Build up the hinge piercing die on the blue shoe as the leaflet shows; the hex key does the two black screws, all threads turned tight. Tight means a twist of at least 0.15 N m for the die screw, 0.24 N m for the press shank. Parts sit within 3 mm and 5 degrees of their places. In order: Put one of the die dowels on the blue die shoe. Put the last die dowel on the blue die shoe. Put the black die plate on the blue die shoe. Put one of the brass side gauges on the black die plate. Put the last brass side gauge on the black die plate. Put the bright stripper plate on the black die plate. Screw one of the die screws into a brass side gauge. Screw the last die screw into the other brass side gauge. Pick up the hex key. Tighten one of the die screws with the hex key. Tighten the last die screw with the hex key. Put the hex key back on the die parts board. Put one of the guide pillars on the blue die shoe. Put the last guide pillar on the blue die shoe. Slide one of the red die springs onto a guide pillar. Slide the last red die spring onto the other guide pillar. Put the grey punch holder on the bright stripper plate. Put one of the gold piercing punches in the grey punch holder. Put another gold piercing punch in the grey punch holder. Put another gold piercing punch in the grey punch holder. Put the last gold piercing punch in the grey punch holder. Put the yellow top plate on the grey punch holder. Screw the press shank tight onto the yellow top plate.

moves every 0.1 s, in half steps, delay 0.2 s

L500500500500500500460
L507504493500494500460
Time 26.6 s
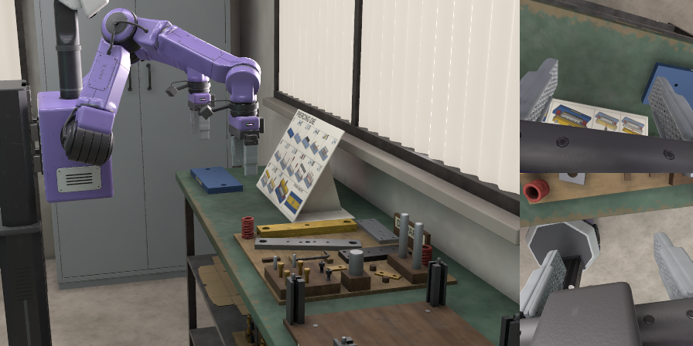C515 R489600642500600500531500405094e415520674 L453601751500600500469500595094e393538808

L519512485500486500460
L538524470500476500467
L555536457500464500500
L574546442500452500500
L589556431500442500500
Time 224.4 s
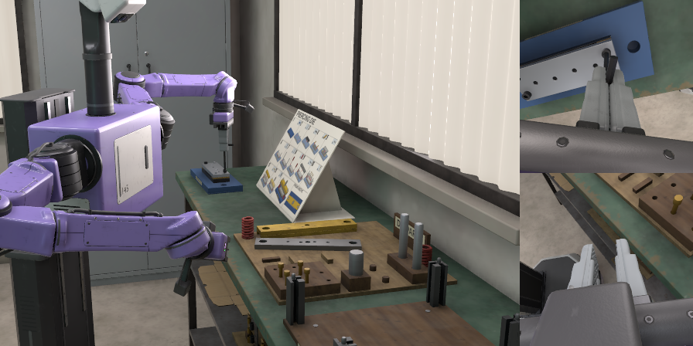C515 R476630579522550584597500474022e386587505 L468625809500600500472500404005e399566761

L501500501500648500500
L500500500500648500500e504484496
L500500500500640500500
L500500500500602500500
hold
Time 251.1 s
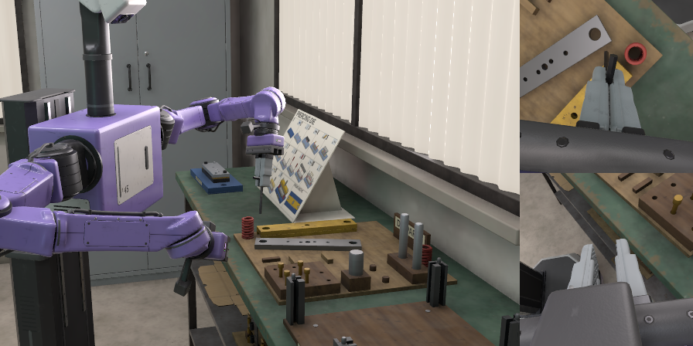C515 R476630579522550584597500474022e386587505 L499621672492594466434521572006e457586762

R500498503 L460512336480564475500e606546399
R504494516 L457514336481564474500e599546389
R509488533 L457514338481562474500
R515486554 L458512343481560474500
R518488570 L461512354481556474500
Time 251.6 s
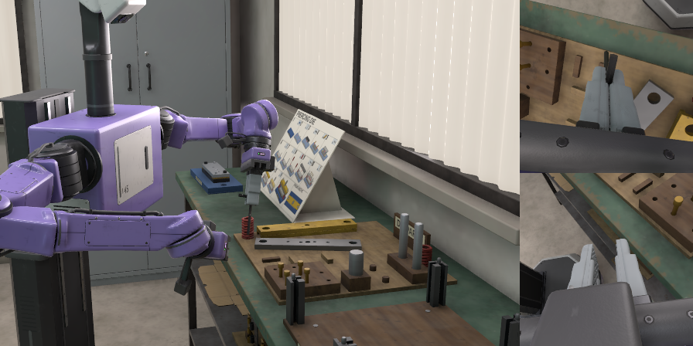C515 R476630580522550584597500474022e386587505 L492623639490590459477538589006e480595744

R520498577 L465510374484548477500
R518506573 L471508398487538480500
R513514561 L482506427489526485500e521510437
R510516546 L488506451493518490500e512512457
R506512527 L494502473
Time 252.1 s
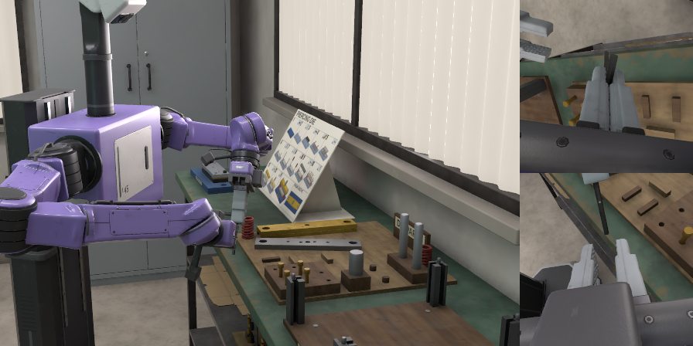C515 R480629594522550584597500475022e396586504 L485625613489588453515548586006e493599721

hold
hold
L500500500
hold
hold
hold
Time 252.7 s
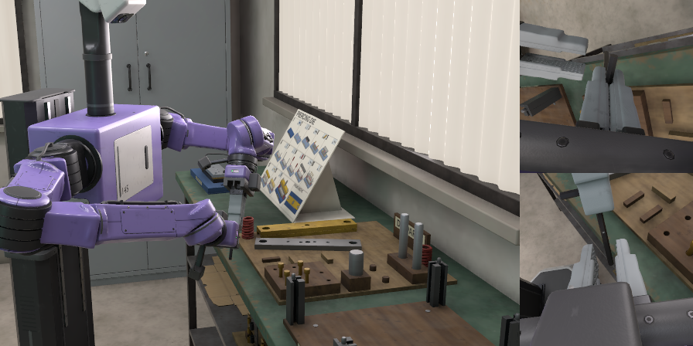C515 R481630598522550584597500474022e402585505 L483626608489587452522550584006e495600715

R504510519
R507518534499498499500
R510524543
R510522540
R506516527
hold
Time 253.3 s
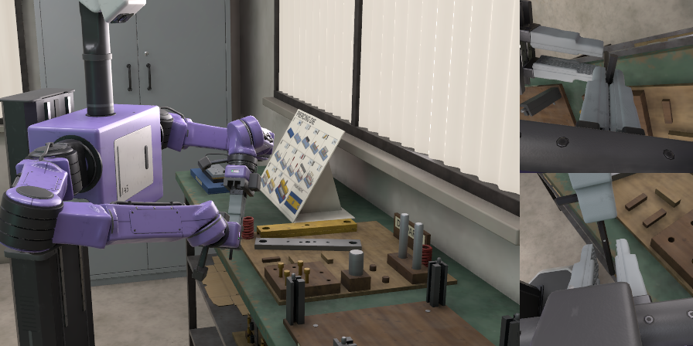C515 R482633603522550584597499475022e406585505 L483626608489587452522549584006e495600716

hold
hold
hold
R500500500500500500478
hold
hold
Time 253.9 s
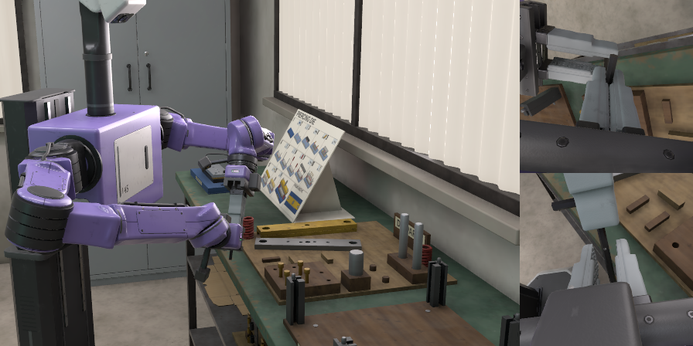C515 R482635606522550584597499475022e410586506 L483626608489587452522550584006e495600716

hold
hold
hold
L500500500500500500519
hold
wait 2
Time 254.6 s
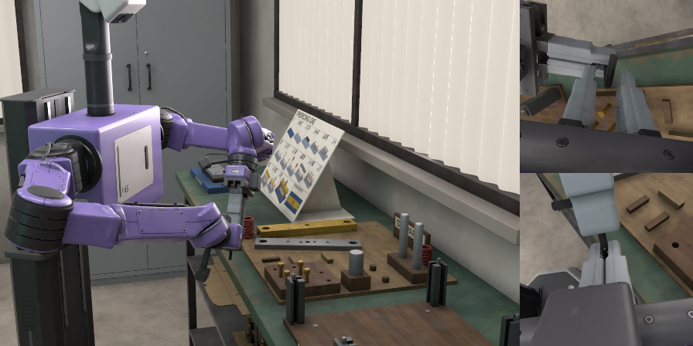C515 R482635606522550584597499475006e410586506 L483626608489587452522550584025e495600716

L501490507
L504472516
L507454531
L512444546500498500500
R506500503497502503500 L520448566507488505500
R515504508493504510500 L528462586518472511500
R528508515485510519500 L537476610528458515500
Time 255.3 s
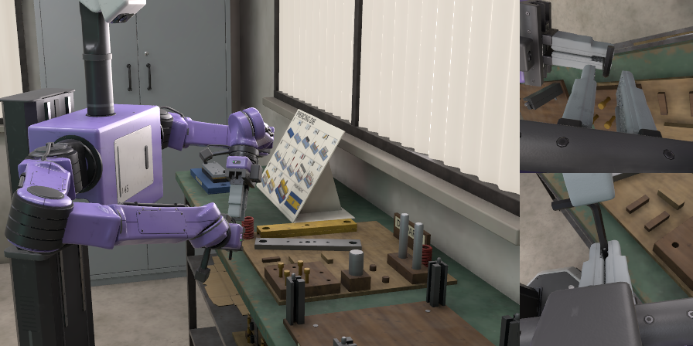C515 R482635606522550584597499475006e410586506 L484620612489587452522550584025e495597719

R543512523479516530500e580454527 L546482635535446517500e464464576
R557516532470526541500e609432547 L553484652538438517500
R571518538463534548500e629408572 L554484662539434516500
R579520541455540552500e637386602 L556484666539432513500
R585520542453546552500 L556484666539430510500
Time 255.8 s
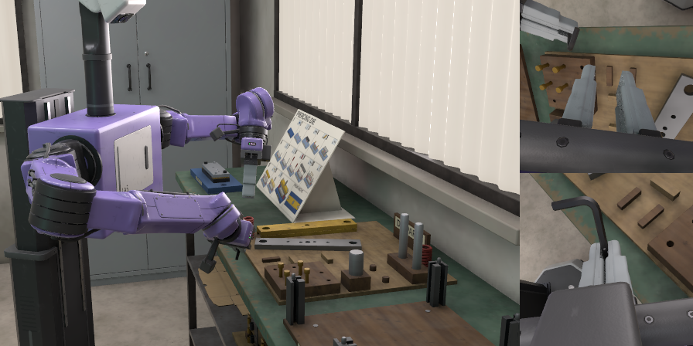C515 R488637609519561577594511468006e421580509 L492614634493593464493535593025e489590733

R588520542450552549500 L553486661539432507500
R588518542447556546500 L549484651535436503500
R588518542446558542500 L543486629531444501500
R588516542446560536500 L537488608524452500500
R582514541446560530500 L527492579518464499500
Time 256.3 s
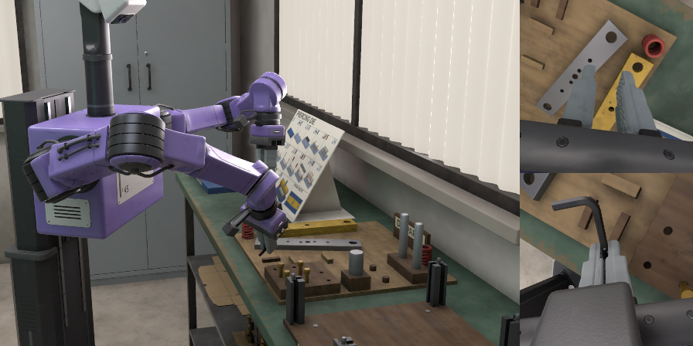C515 R505641617512587547572526435006e447558535 L503611666498599487449510585025e477583749

R574512535449558525500e551510676 L518494554514476498500
R558514531457550518500e538530647 L510496532509486498500
R544520524467536511500
R532530520479522506500
R521540514489512502500 L501500501
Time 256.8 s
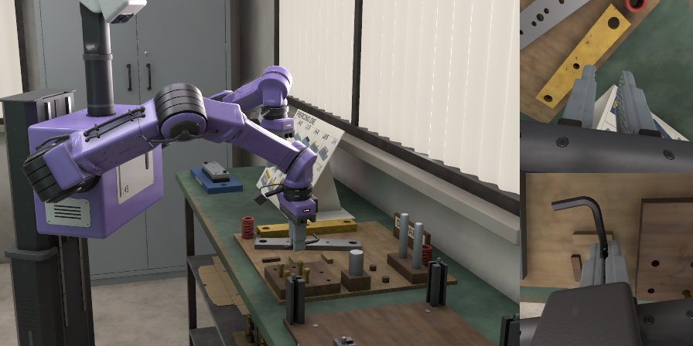C515 R521644625502600510535508407006e461555571 L508609683500600499430501571025e471580754

R512538508
R506526503 L500500500
hold
hold
hold
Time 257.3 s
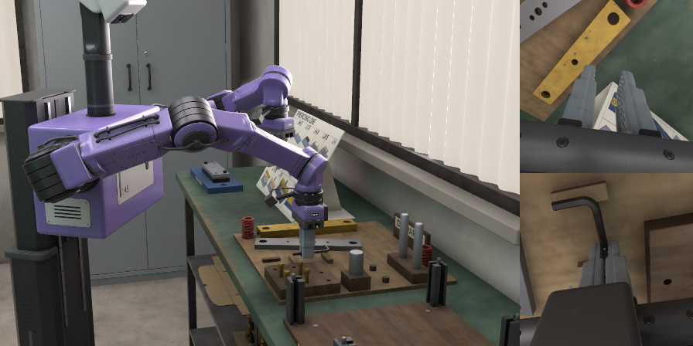C515 R526651628500600500525500403006e464562582 L509609683501600500429501570025e470580754

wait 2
R499504499
R499508499
R499514499
R500514497499498501500
R501512499
